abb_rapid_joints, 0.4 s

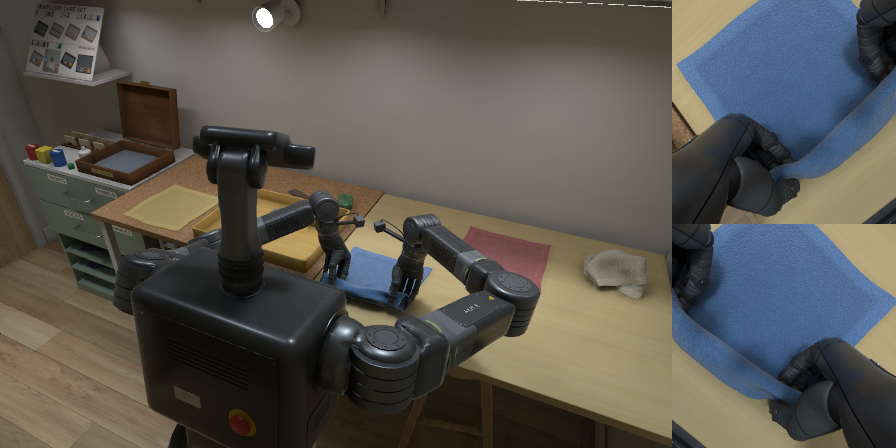R joints 86 29 -85 80 87 -81 45, 507 -95 782, -62 9 -78, 78 17 -60, 7, tips 16 37 123, 21 60 125, 4 59 124, -13 56 122, -28 57 109. L joints 69 20 -57 79 66 -98 43, 508 69 782, -62 -9 -78, -78 17 60, 7, tips 16 -35 124, 21 -58 125, 4 -57 125, -13 -53 122, -27 -55 109. Torso joints 200. Base. Camera -379 -359 1602, 76 36 -54, 43 -90 -1
T_ROB_R: MoveAbsJ [86.0,29.4,-85.1,80.5,87.4,-80.5,45.2], vmax, fine, tool0;
T_ROB_R: g_MoveTo 7.0;
T_ROB_R: Set_thumb [15.8,37.3,122.8];
T_ROB_R: Set_index [20.9,59.8,125.1];
T_ROB_R: Set_middle [4.0,58.8,124.3];
T_ROB_R: Set_ring [-12.9,55.9,121.8];
T_ROB_R: Set_little [-27.9,57.5,109.1];
T_ROB_L: MoveAbsJ [69.3,20.4,-57.0,78.6,66.5,-97.7,43.1], vmax, fine, tool0;
T_ROB_L: g_MoveTo 7.1;
T_ROB_L: Set_thumb [16.0,-35.3,124.0];
T_ROB_L: Set_index [21.2,-57.6,125.2];
T_ROB_L: Set_middle [4.1,-57.3,125.0];
T_ROB_L: Set_ring [-12.8,-53.3,121.9];
T_ROB_L: Set_little [-27.3,-54.9,109.0];
Set_torso [199.6];
Set_base [0.0,0.0,0.0];

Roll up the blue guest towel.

T_ROB_R: MoveAbsJ [85.9,24.5,-84.5,69.1,93.0,-86.7,39.5], vmax, fine, tool0;
T_ROB_R: g_MoveTo 0.0;
T_ROB_R: Set_thumb [16.1,45.6,119.9];
T_ROB_R: Set_index [21.0,54.4,123.4];
T_ROB_R: Set_middle [4.1,57.0,123.7];
T_ROB_R: Set_ring [-12.8,56.4,121.2];
T_ROB_L: MoveAbsJ [71.6,16.4,-56.7,67.2,70.5,-101.5,38.6], vmax, fine, tool0;
T_ROB_L: g_MoveTo 0.0;
T_ROB_L: Set_thumb [16.0,-47.4,119.9];
T_ROB_L: Set_index [20.2,-49.6,123.2];
T_ROB_L: Set_middle [4.1,-55.0,124.4];
T_ROB_L: Set_ring [-12.8,-51.8,121.9];
T_ROB_L: Set_little [-27.3,-53.9,109.0];
